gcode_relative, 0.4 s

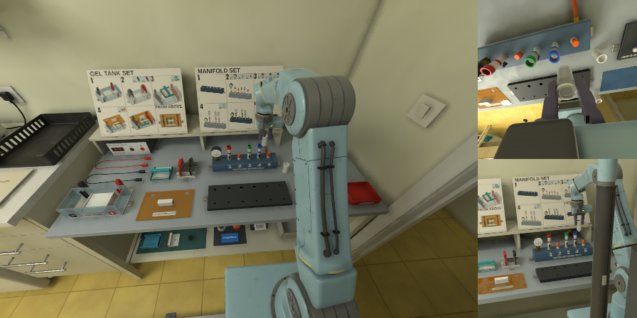R 603 37 194, -1 -1 -100, 1 -100 1, 25. Base. Head -4 44. Camera 22 179 636, 72 -5 -70, -7 -100 0

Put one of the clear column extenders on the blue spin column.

G91 G1 X17.4 Y11.2 Z10.8 A0.0 B0.0 C0.0 S0.0
